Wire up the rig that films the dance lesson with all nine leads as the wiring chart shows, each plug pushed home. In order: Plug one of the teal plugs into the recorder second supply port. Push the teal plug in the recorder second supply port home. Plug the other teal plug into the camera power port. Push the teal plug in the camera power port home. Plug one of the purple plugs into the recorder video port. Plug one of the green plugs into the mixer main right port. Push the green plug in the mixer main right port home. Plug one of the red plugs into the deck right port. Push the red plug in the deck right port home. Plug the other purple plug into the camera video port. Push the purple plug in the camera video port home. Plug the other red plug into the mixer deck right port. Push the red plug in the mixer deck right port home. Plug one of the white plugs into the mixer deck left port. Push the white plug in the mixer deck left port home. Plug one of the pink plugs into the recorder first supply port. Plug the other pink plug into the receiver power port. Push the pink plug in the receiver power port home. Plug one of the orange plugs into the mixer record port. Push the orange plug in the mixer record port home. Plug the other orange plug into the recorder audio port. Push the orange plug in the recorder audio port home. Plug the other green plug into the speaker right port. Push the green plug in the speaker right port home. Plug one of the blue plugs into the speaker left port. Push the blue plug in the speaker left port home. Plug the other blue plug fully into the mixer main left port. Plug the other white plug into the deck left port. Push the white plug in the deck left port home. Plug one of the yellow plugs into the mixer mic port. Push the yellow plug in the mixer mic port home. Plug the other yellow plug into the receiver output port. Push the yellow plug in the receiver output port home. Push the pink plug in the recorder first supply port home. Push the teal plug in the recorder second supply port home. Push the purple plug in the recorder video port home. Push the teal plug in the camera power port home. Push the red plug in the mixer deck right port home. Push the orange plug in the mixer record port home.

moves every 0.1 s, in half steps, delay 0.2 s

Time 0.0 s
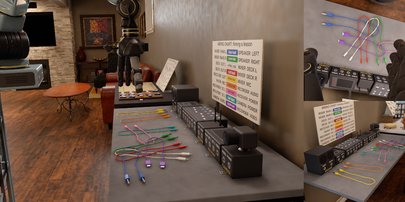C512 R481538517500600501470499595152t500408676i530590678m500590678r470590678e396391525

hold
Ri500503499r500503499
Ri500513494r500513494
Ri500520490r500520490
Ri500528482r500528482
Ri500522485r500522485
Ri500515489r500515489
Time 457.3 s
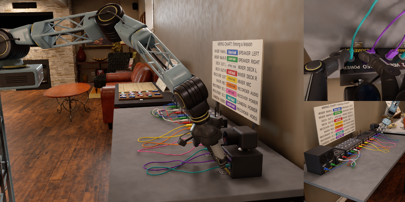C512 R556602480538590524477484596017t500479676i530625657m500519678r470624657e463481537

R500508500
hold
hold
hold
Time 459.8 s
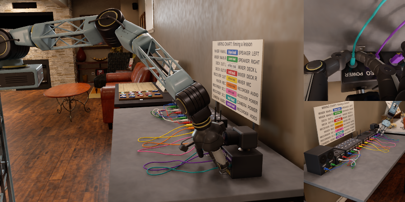C512 R557606479537590524477484596004t500482674i530600674m500510677r470604672e463484535

Rr500496502
Rt500520491m500468482
R512498504t500507497i500501500m500488495r500501500
R508498503t500499500m500499500r500503499
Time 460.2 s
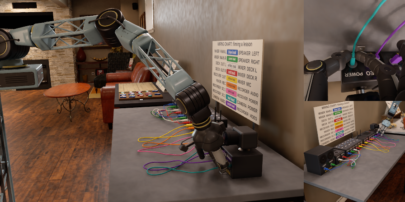C512 R557606479537590523477484596004t500483674i530595676m500510677r470600674e463484535

R505498503m500500499
R503498502t500499500m500500499r500501499
Rt500499500
Rt500498500m500501500
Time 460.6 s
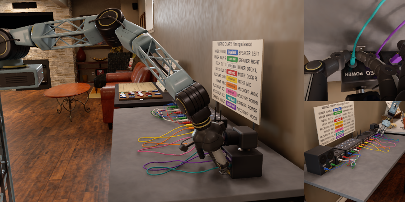C512 R557606480538589524477484596008t500481675i530596676m500512678r470602674e463484536

Rt500498500
R499496502t500498500m500501500
R496482499t500499500
R493464500t500501500i500503498m500501500r500503498
R486448500t500500501i500515491m500505500r500513492
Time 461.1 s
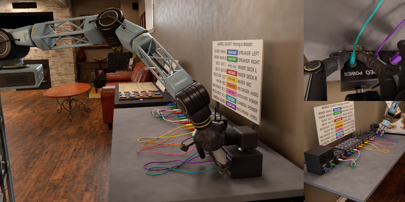C512 R557605480538589524477484596012t500478675i530596676m500514677r470602673e463483536

R484442499i500517490m500505501r500516489
R488462499t500500501i500516490r500515489
R496486499i500514490r500511491
Ri500512491m500501500r500508494
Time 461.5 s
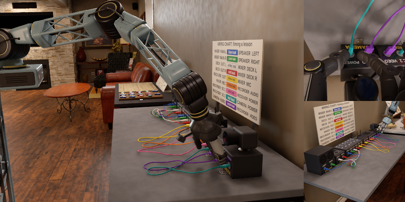C512 R554594479539589523477485596016t500478675i530610668m500518678r470614665e463474538

Rm500501500
R499498504t500499500m500502500
R496490527t500495500i500501499m500505500
R492480553t500492500m500509500
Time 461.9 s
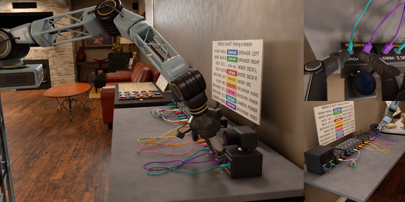C512 R554594479538589523477484596017t500478676i530624658m500519678r470624657e463474538

R489472582497502500500t500489500m500511500r500500499
R486474600t500490500i500502498m500510500
R485480609497502500500r500501499
R482488609
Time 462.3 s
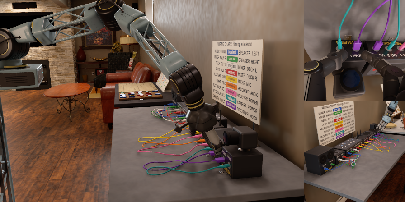C512 R552590492539589522478485596035t500470676i530622659m500528678r470623658e462463552

R483490611499502502500i500503497
R483490611499502502500
R484492613497502500500
R482492612
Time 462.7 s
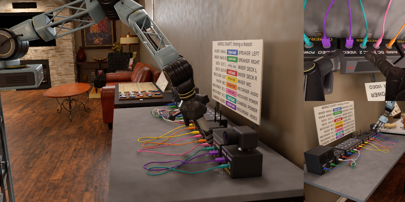C512 R549587515539590521480487597044t500465676i530623659m500533678r470625657e460453570

R485490612497502500500
R485490609
R485490612
R483492611499502502500
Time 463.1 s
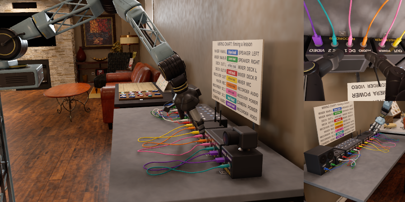C512 R545585539540590518481489598044t500465676i530622659m500533678r470625657e454445586

R483492611497502500500
R482492612497502500500
R482490612498502499500
R483490611498502499500
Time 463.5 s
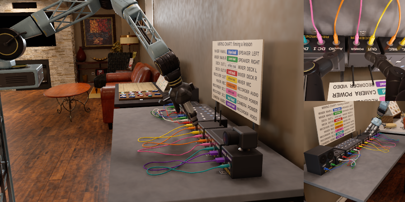C512 R542584562540590517482490598044t500465676i530622659m500533678r470625657e448439601

R483492611
R485490612497502500500
R483492611
R483492611497502500500
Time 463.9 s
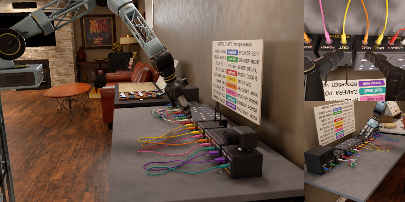C512 R538582585541590515484491598044t500465676i530622659m500533678r470625657e440435615

R483492611
R485490612498502499500
R483490611498502499500
R483490608498502499500
